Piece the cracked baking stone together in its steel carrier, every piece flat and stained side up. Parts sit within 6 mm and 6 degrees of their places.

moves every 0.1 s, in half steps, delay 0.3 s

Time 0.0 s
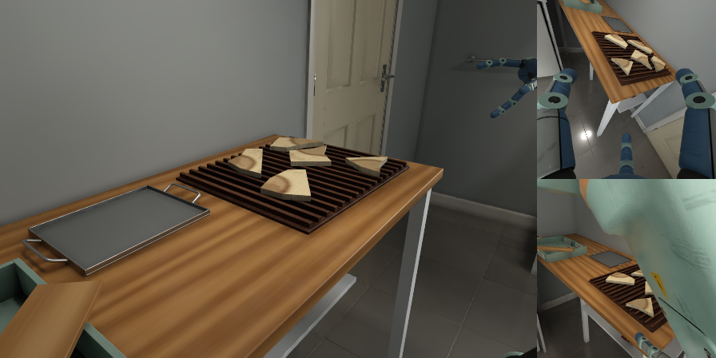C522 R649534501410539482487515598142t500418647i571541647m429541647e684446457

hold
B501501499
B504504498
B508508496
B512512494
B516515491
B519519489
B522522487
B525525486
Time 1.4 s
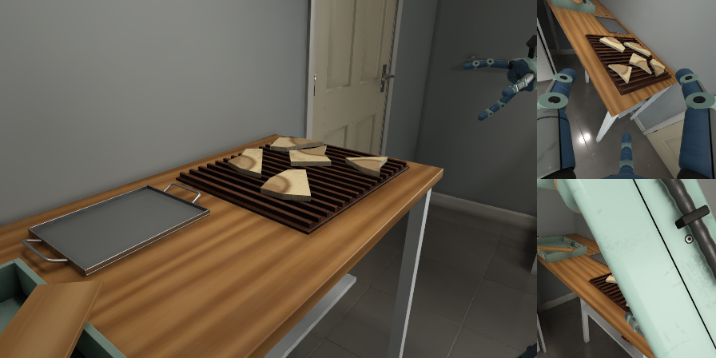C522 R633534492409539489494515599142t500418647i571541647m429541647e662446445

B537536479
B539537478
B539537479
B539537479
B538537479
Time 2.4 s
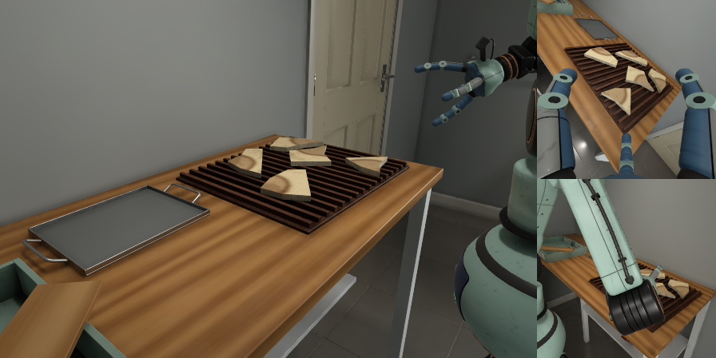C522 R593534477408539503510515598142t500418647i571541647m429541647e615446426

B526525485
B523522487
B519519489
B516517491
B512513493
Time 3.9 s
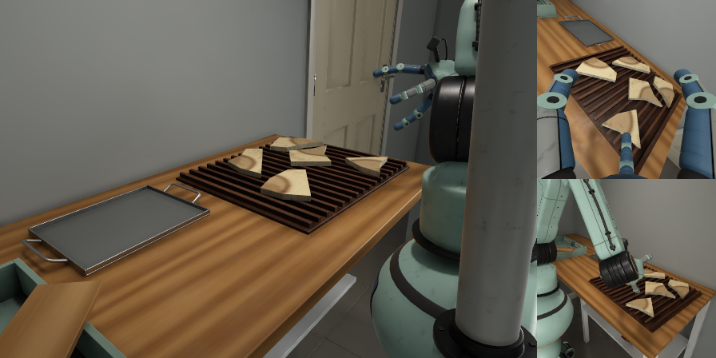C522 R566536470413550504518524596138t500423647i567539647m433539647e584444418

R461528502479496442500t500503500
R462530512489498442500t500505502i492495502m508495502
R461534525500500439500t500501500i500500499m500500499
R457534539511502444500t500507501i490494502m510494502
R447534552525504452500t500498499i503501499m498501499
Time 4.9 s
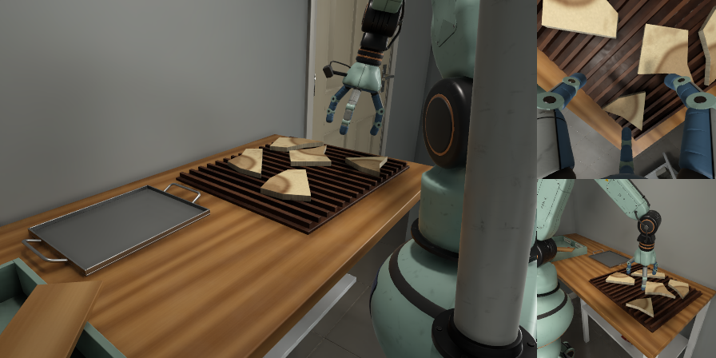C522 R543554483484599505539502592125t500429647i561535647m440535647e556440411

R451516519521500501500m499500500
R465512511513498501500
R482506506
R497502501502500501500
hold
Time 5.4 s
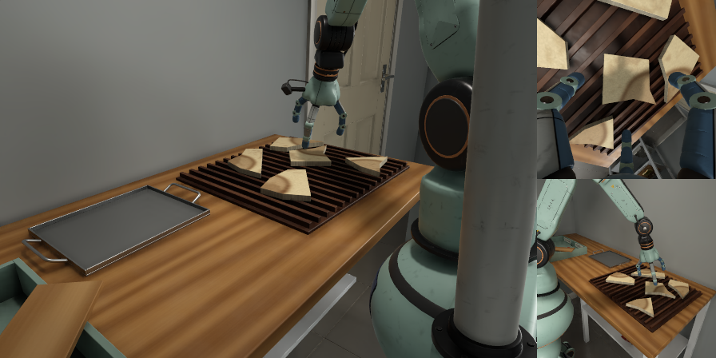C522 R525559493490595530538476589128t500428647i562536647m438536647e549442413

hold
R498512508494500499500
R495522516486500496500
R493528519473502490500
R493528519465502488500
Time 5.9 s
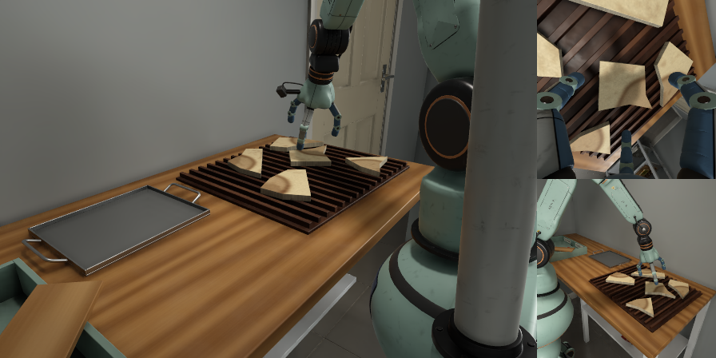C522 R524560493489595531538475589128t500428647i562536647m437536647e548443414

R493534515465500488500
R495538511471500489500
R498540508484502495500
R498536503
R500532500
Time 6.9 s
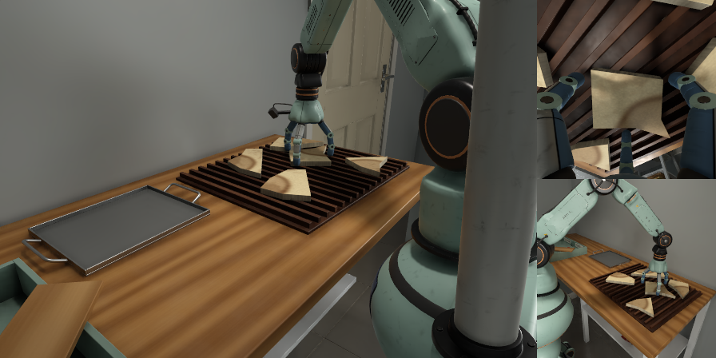C522 R522577498500600500538500592122t500431647i560535647m440534647e542459435

Rt500509501i479488500m520488500
Rt500525500i460477494m540477494
Rt500538495i449470485m552471485
Rt500539495
Ri451472486m549474486
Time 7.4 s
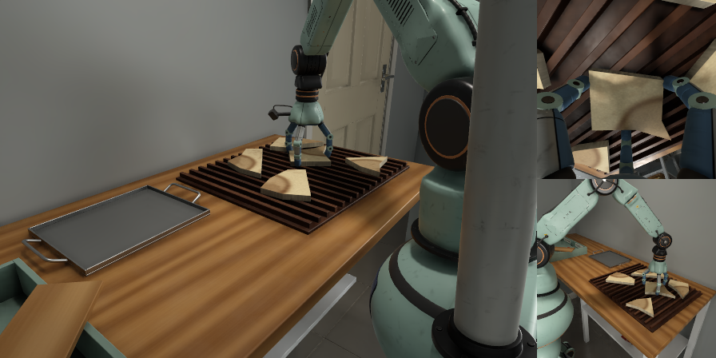C522 R522577498499600500538500592107t500437647i553530647m447529647e542459435

Rt500536496i452473487m547475487
Rt500533497i456474489m544476489
Rt500529498i460476491m540479492
R498498499t500525499i465479494m534482494
R493484496t500523499i467481495m532483495
R486468489t500522500i468481496m530484496
R466458475505500503500i469482496
R448458459511504505500t500522500i470482497m529484497
R429462444517510510500i469482496m530484496
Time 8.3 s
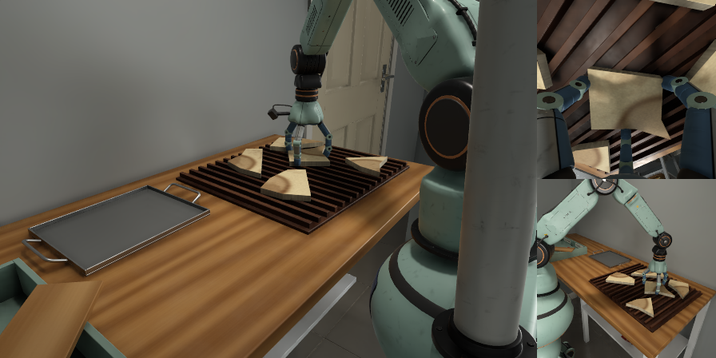C522 R520574497499600500538500592106t500437647i553530647m448529647e542458433

R416470434521514515500t500524500i468481496m531483496
R410478428519516519500t500525499i467481495m532483495
R410484428516516519500i467480495m533483495
R407488429511514521500t500526499i466480495m533482495
R406490428506514520500
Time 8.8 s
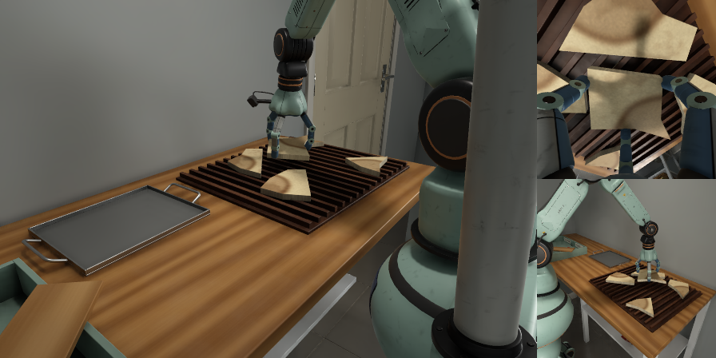C522 R503566484491598515546491588107t500437647i553529647m448528647e539447415

R406492428501514517500i466479495
R407494429496512514500
R406496431492510514500
R404498427488510512500
R404500427488512509500
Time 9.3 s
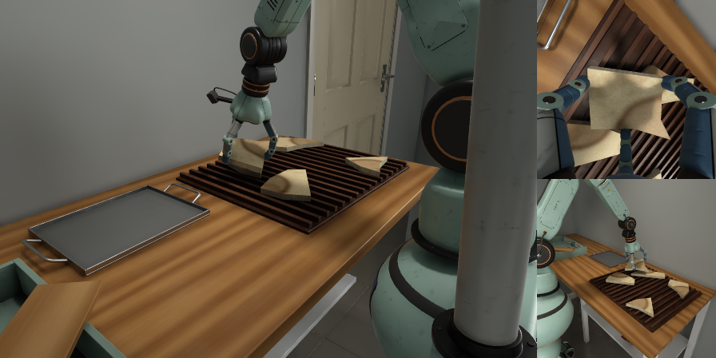C522 R475563463476594524561495579106t500437647i553529647m448528647e533444405

R405500430490512508500
R405502430490510508500
R407504429489510507500
R406504428486512503500
R403504429485514498500i467478495
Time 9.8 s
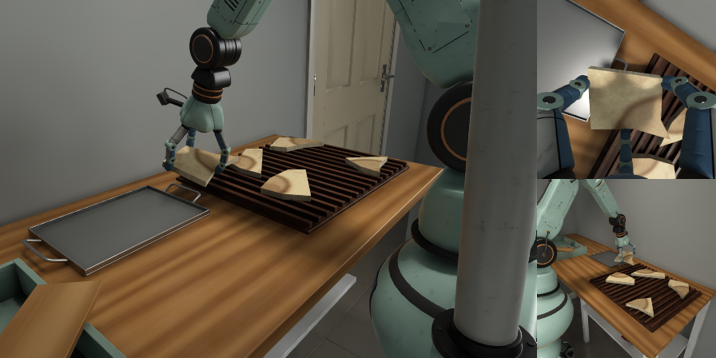C522 R448563443471594518569507572106t500437647i553529647m448528647e523447400

R404508431484514492500
R407510434482514487500
R409512435484516481500
R414516438485516479500
R426520448489514479500
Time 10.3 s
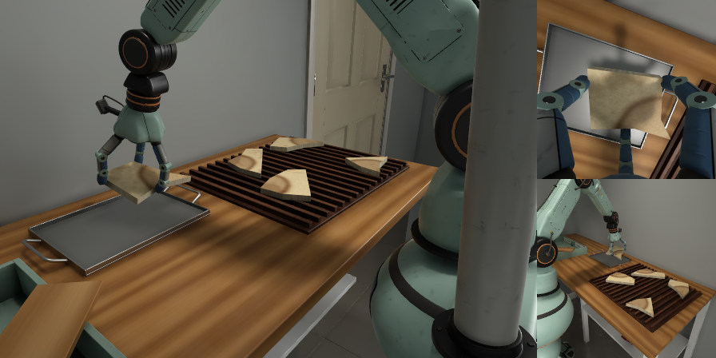C522 R424565425476597509577513562106t500437647i553529647m448528647e505459396

R441520459493510484500
R458520472496506491500
R478520486m532481495
R491512495500500500500
R498502499
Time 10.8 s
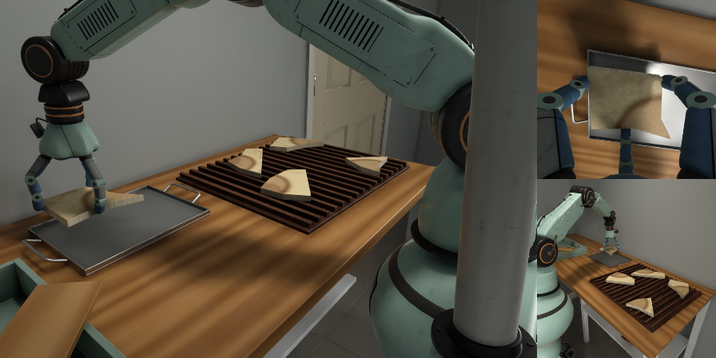C522 R404571410496600501586503550106t500437647i554528647m448528647e487482393

hold
hold
R500500504
R498502508500502500500
R498504508
R501508503
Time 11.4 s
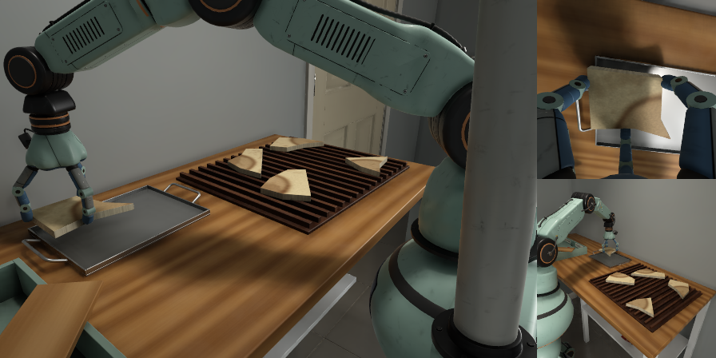C522 R403573409496600501586503550106t500437647i554528647m448528647e486484392

R500514500
R500518500i467477495m531480495
R500518500
R500512500
R501506498
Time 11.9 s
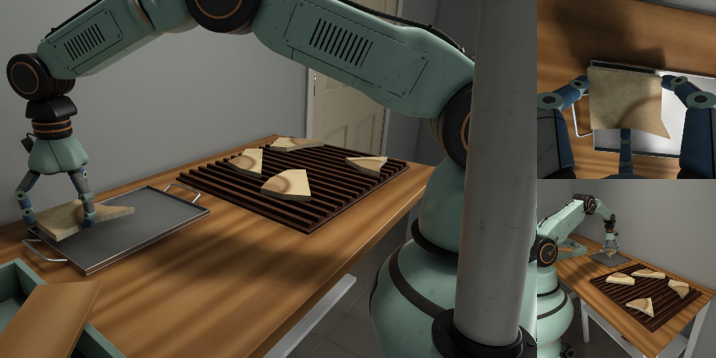C522 R402577410496600501587503550106t500437647i554528647m448528647e485486393

R500502500t500519501i475483498m524485498
R500500500t500507500i491494500m508495500
Rt500499500i501501500m499501500
Rt500498500i502502500m498502500
hold
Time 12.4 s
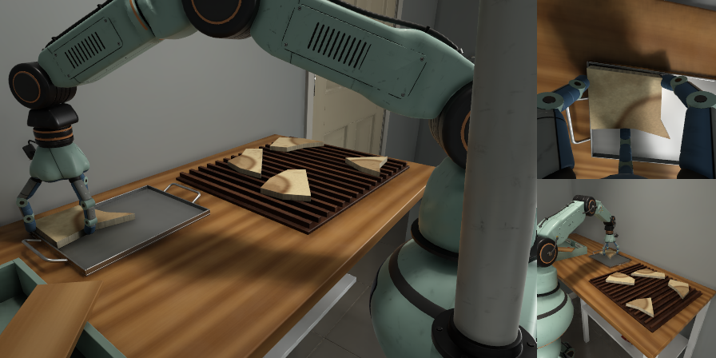C522 R402579410496600501587503550107t500435647i554528647m447527647e484487393

hold
Rt500501500i500501500m499501500
Rt500502500m499502500
Ri499502500
hold
Rt500501499m500501499
R500498500
R504482505
R513464513499500502500t500501500m501500500
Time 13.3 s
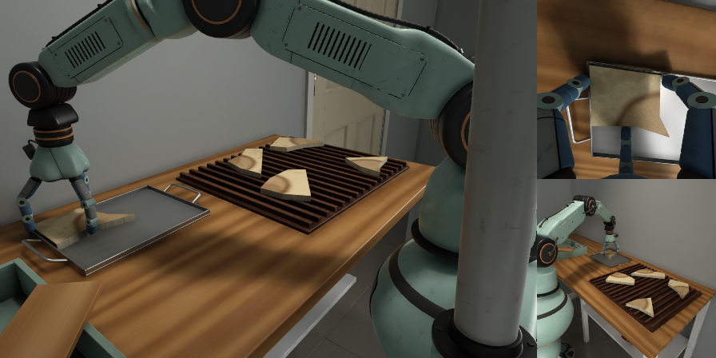C522 R402579410496600501587503550111t500435647i555532647m445531647e484487393

R529454529502488508500t500505501i495497501m506497501
R544454546508474514500t500501500i500500499m501500500
R558458559511462516500t500504500i496497500m505497500
R565464563514452516500t500499500i501501500m498501500
R569472568518450513500i501501500
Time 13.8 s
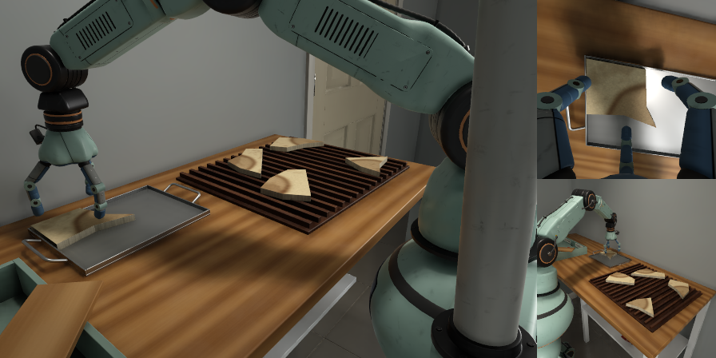C522 R410569418488599503579508561106t500438647i553530647m448530647e492475395

R573478573520454510500
R575480577521458508500
R577482580523460505500
R579486581522464502500
R579488581522466499500
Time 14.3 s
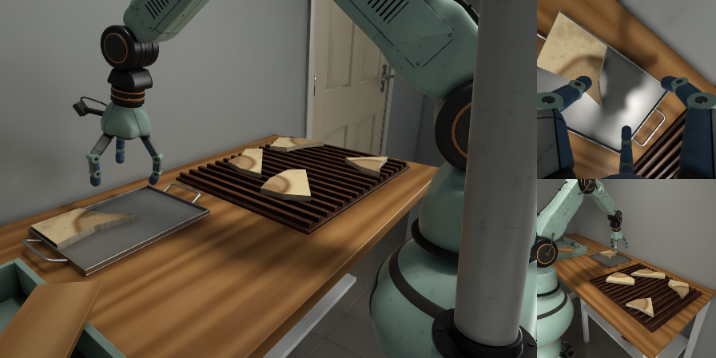C522 R429562438473596512544501590108t500438647i553531647m447531647e510457400

R581488585520466494500
R582490584518468490500
R582494584517470487500
R580494584517472487500
R581496585516472486500
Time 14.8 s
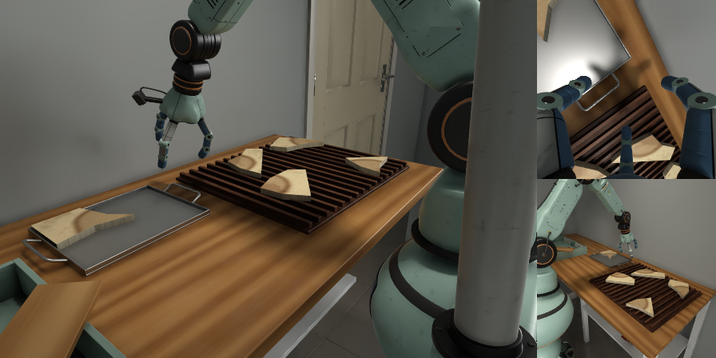C522 R451559461471594520514483598108t500438647i554531647m447531647e523449406

R581496585514472485500
R581496585515472483500
R580498584514472485500
R580500584512472484500
R583502586512474484500
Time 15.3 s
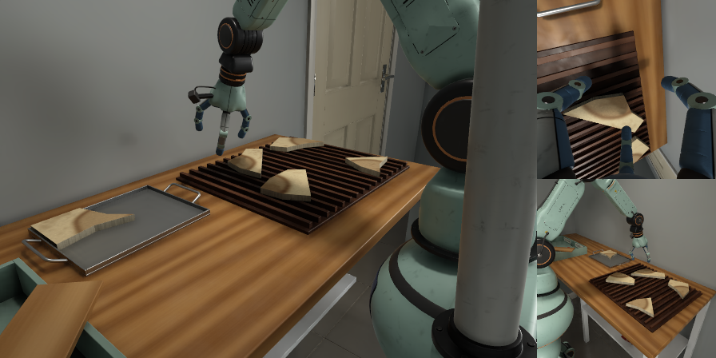C522 R472558483477594526487470595108t500438647i554531647m447531647e531449413

R582502584512474484500
R581502585512476484500
R581504585509480485500
R580504584508484486500
R572506575506490490500
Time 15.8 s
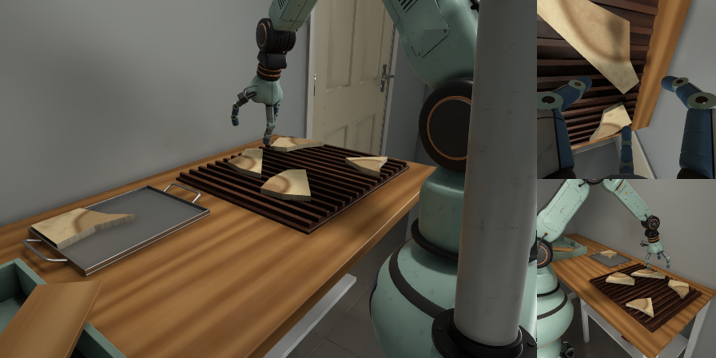C522 R497558509483593531457464583108t500438647i554531647m447531647e538452423

R563506562504496493500
R544504546505500496500
R531502531
R516502517
hold
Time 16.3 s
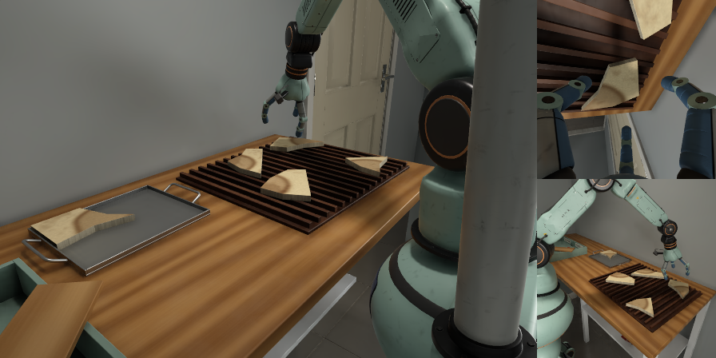C522 R513559525487593534449464578108t500438647i554531647m447531647e543457433

hold
hold
hold
R498510508493500496500
R493520515483500494500
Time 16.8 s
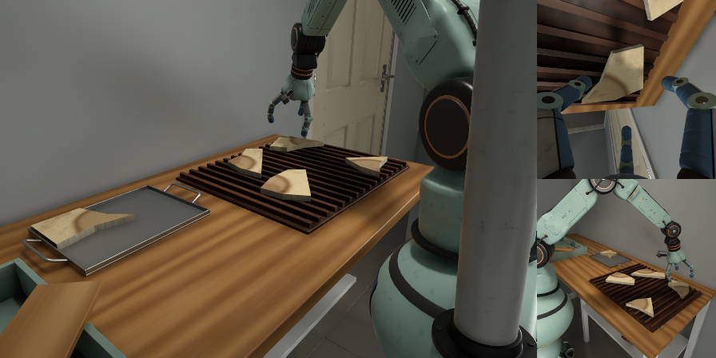C522 R515560527488593535449464578108t500438647i554531647m447531647e544458434

R492528521470500491500
R492528521462500489500
R494532517463500487500
R494538513468500487500
R498540508481502493500
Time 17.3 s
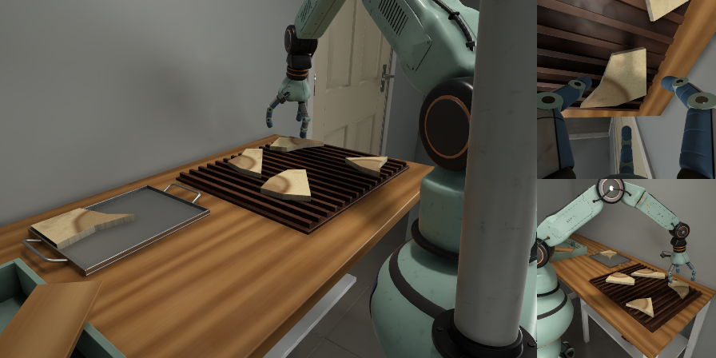C522 R513565531494599515448484584108t500438647i554531647m447531647e541471444

R500538504
R500530500
R499526497t500507500i496497500m504498500
R500514500t500513500i490494500m509495500
Rm509495500
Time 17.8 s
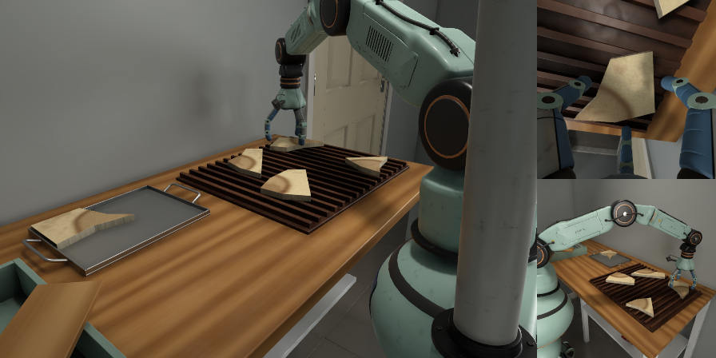C522 R513575532500600500448500585108t500438647i554531647m447531647e538488453

Ri490494500m510494500
Rt500495500i500500499m500500499
Rt500507500i482490498m518490498
Rt500524496i464480490m535480490
Rt500536491i453473480m547473481
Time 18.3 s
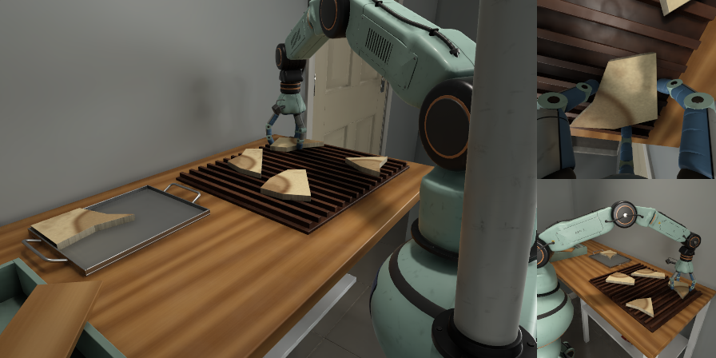C522 R513577532500600500448500585091t500448647i546526647m453527647e538488454

hold
Ri456474481
Ri457474481m543475482
Rt500533492i458475483m542475483
Rt500532493i459475484m541476484
hold
Rt500531493i461475484m540476485
R498490496m539476485
R492474490i461476485
R480462471503498502500
R467460447508494502500
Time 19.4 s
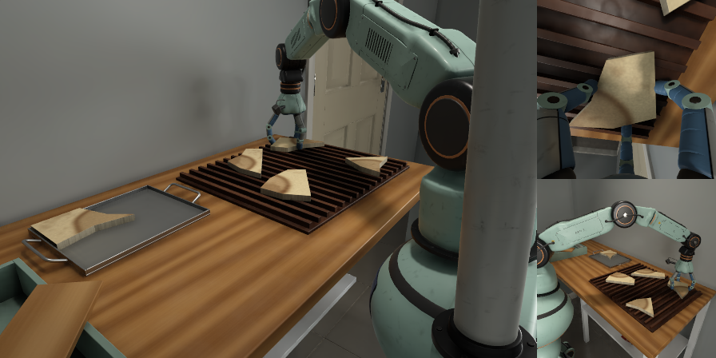C522 R513577532500600500448500585085t500448647i543525646m457525646e538488453

R452460426516488505500i461475484
R444468412521478508500
R440476402523472509500
R436482397523472509500
R435488396520472510500
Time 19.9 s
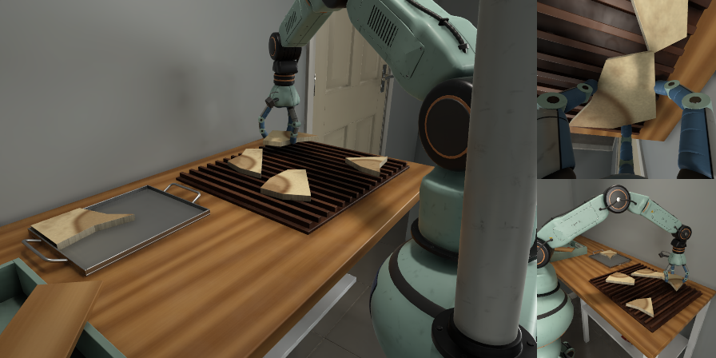C522 R502567517495599511440488579085t500448647i543525646m457525646e535467439

R435492396515472509500
R435494396512474507500
R433494398509474505500
R433496398503474502500
R433498398499476502500t500532493i461475484m539475485
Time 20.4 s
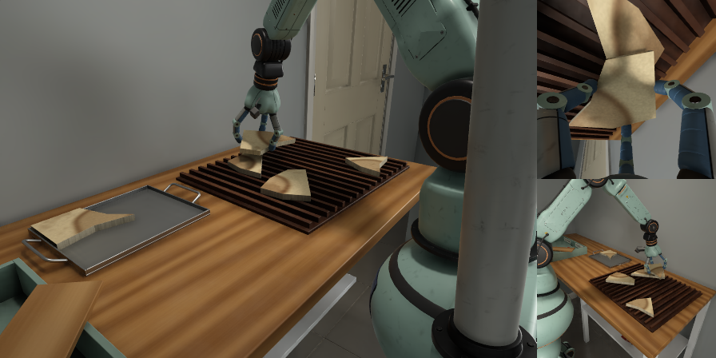C522 R486564492483595526425470559085t500448647i543524646m457525646e533450417

R434498401497478501500
R433500398497476501500
R432500397497474501500
R432502400498476499500
R432502400498476499500
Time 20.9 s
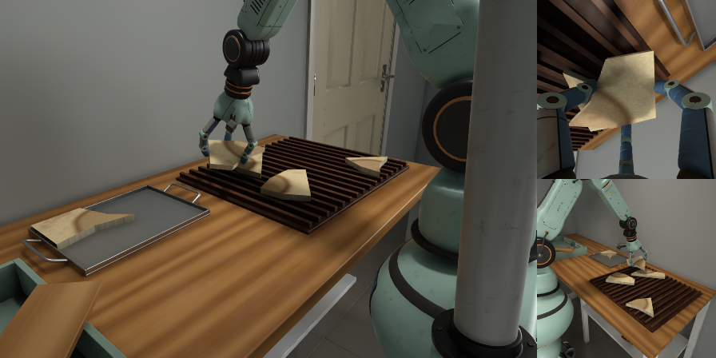C522 R466564460474594523413467537085t500447647i543524646m457524646e529446405

R432504400498476499500
R432506400495474497500
R432506400494474491500
R433508403494474487500
R431510402493470481500t500533492i461474483m539475484
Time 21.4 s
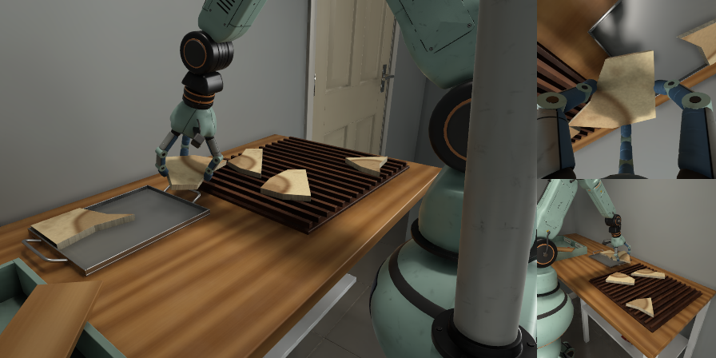C522 R447565432471595515406469516085t500447647i543524646m457524646e522447397

R435512404493470477500
R435514406494470475500
R443518418494472475500
R451520430495478478500
R464522447497488486500i462475485m538475485
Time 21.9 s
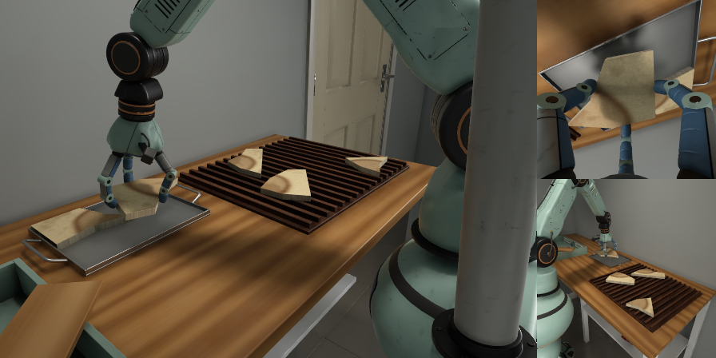C522 R431568408486599505401486494085t500446646i543523646m457523646e506457390

R478524468499494494500
R491518485499498497500
R497508493
hold
hold
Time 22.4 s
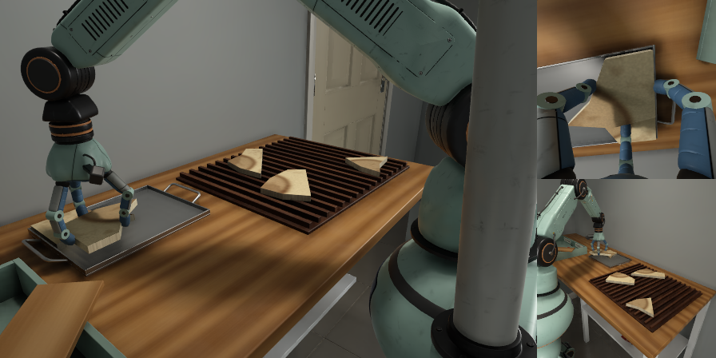C522 R421574393500600501402500479085t500446646i543523646m457523646e494468385

hold
hold
R499502502
R497508501
R498512499
R500514500
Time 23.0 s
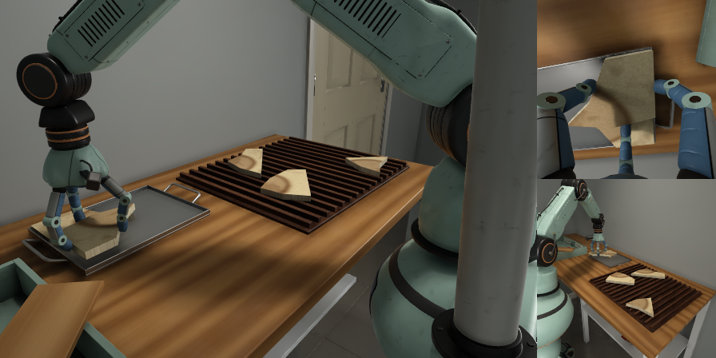C522 R420575392500600500402500480085t500446646i543523646m457523646e494468385

R502510501
R499504502
R496500502
R496500502
R499500502501500503500
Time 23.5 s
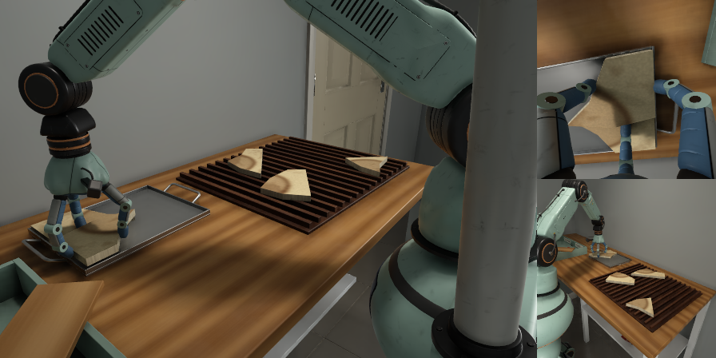C522 R420578392500600500402500480085t500446646i543523646m457523646e493470385

Ri462474485m537475486
R503502499501500506500
R503502499502500508500
hold
R501502498t500527496i471480491m529480491
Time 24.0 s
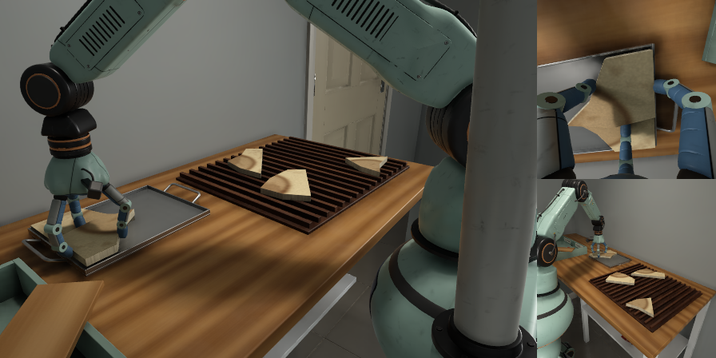C522 R420578393497600501402497480085t500446646i543523646m457523646e494469385

Rt500509500i490493499m510493499
Rt500499500i501500500m499501500
Rt500498500i502501500m498502500
hold
Rm499501500
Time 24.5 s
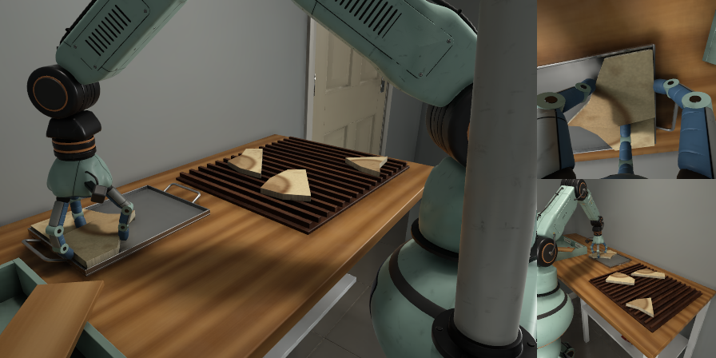C522 R420579392494600502402495480088t500444647i544523647m456523646e494468385

Rt500502500i501501500m498501500
hold
Rm497502501
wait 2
R502482504
R507462511500502500500t500495500i506504500m492505500
R522450530501504510500t500494500i507505500
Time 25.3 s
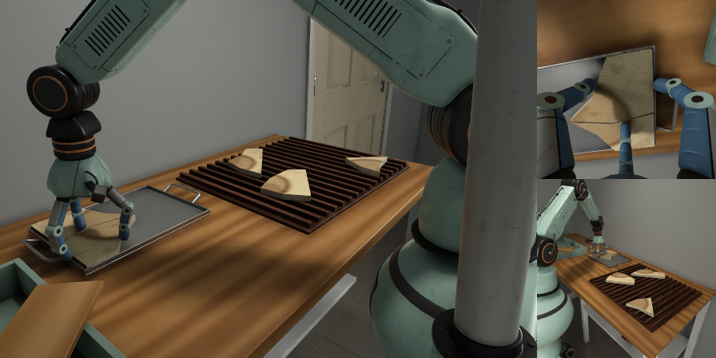C522 R420579392495600502402495480091t500445646i546524646m454525647e494468385

R538446549502504520500i506505500m495504499
R553450570504506524500m499502499
R562460583507508523500i501502500
R565468589509510520500
R567474593508508517500
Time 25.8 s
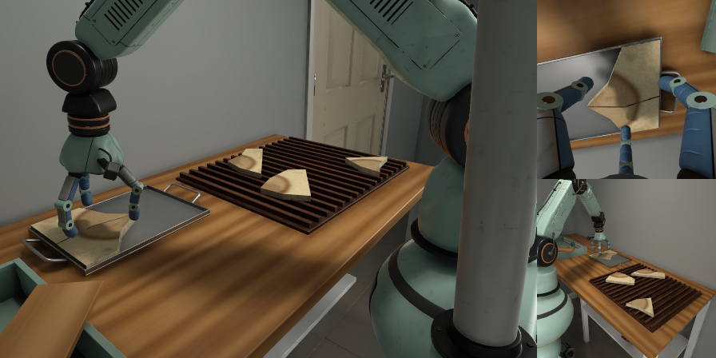C522 R426567401484599503403485482105t500439646i552529647m447530647e508455389

R569482594510508511500
R569486594509508505500
R566490592507508500500
R568492596508508495500
R570494597508508495500
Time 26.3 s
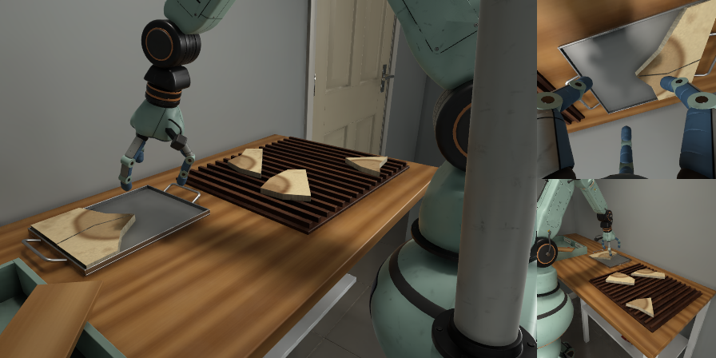C522 R444560426469594513405471488106t500439646i553530647m447530646e525444394

R568496596508508495500
R567498593506506494500
R566500595506506494500
R568504596506506494500
R566506592506506494500
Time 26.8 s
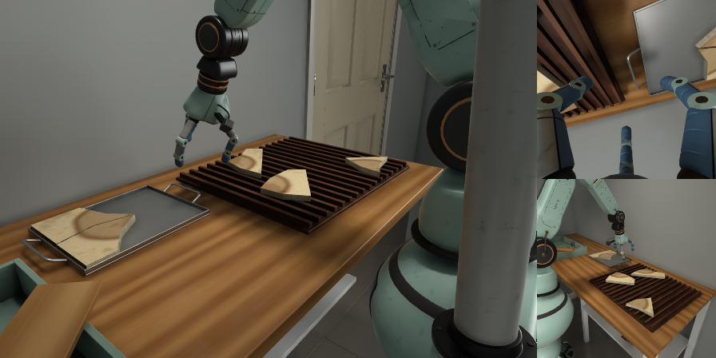C522 R464558455473594521404474493106t500439646i553530647m447530646e532443401

R557504582506506494500
R550506568505504496500
R535506550504502498500
R524504534504502498500
R513502517
